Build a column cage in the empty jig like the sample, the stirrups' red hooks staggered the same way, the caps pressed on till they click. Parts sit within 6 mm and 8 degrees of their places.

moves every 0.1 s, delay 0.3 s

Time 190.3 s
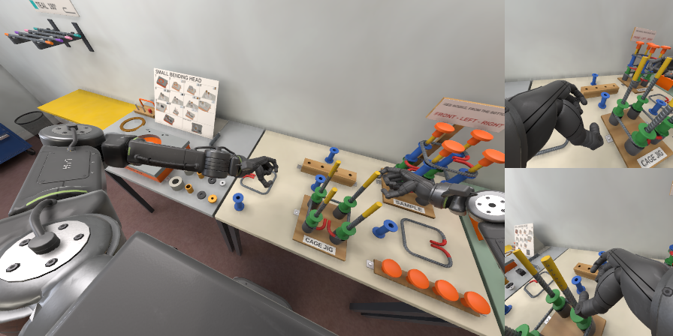C551 R592603322422560517522501597024t513514590i514564592m505537562r492534556l482533550e612592217 L514608332568567469458501409023t514486591i513436592m505464562r492467555l482468550e403564317

R487457496499501496500e509479507 L459476514499495497500
R489471496500501497500 L469486509499496497500
R494485497 L482494504
R498494498
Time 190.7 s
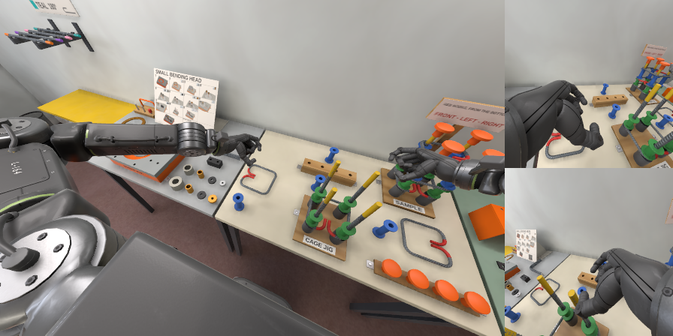C551 R589584322424563518524501597024t513514590i514564592m505537562r492534556l482533550e616584220 L501593341572564473465500406023t514486591i513436592m505464562r492467555l482468550e392554307

R500498499500500500500
hold
hold
hold
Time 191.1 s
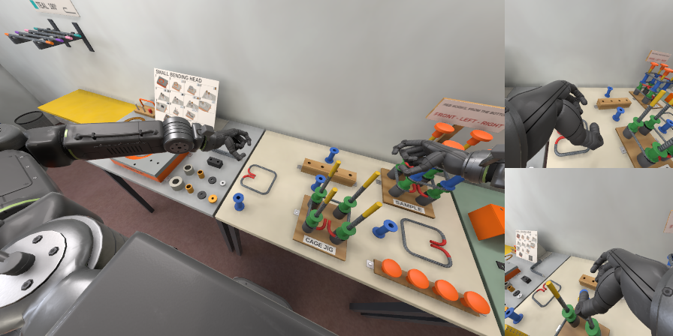C551 R587579321426565518525501597024t513514590i514564592m505537562r492534556l482533550e618580221 L495591343574562475468500405023t514486591i513436592m505464562r492467555l482468550e387553301

hold
hold
R501500498 L500500498
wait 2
R500499499
